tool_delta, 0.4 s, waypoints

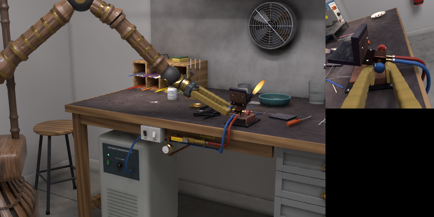R 296 494 2078, 83 46 -32, -43 17 -89, 25. Camera 1363, 0 23 97, 100 1 0

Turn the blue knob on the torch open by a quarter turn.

R500500499488497473475
